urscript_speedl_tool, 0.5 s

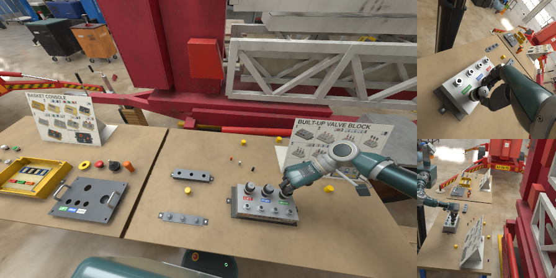R 320 549 212, -1 100 1, -98 -1 -20, 19, tips 13 27 124, 23 62 125, 6 60 125, -10 41 58, -21 40 53. Base. Camera 698, 0 76 65, 100 0 0

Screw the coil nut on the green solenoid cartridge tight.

speedl(in_tool([0.000, -0.001, 0.000, 0.02, -0.02, 1.74]), a=5)
rq_move(244)
set_thumb([0.002, 0.000, 0.000])
set_index([0.000, 0.000, 0.000])
set_middle([0.000, 0.000, 0.000])
set_ring([-0.002, 0.003, -0.003])
set_little([-0.001, 0.002, -0.002])
set_base([0.000, 0.000, 0.000])
